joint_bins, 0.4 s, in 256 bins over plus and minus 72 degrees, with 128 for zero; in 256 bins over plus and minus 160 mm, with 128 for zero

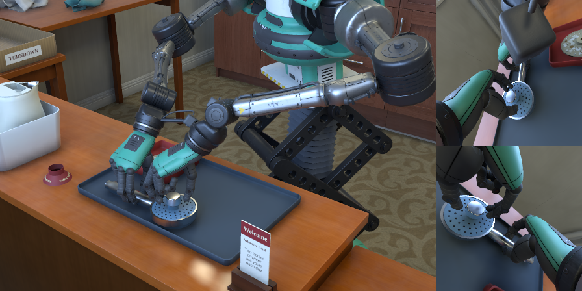R joints 73 -3 -86 68 37 -56 44, 526 194 26, 2 0 -100, 81 58 2, 19, tips 15 29 124, 21 64 125, 10 63 124, -11 42 56, -22 42 51. L joints 82 82 -95 119 61 -38 25, 470 281 62, 0 1 -100, -92 39 0, 40, tips 15 -19 124, 24 -75 126, 7 -75 126, -10 -41 66, -22 -40 59. Torso joints 218. Base. Camera 726 1193 680, -32 -82 -47, -93 37 -1

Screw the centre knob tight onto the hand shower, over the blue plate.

128 128 128 128 128 128 128 12 128 128 128 128 128 128 128 128 128 128 128 128 128 128 128 128 128 128 127 133 130 121 71 128 124 128 128 133 128 128 132 128 128 128 128 128 128 128 128 128 128 128
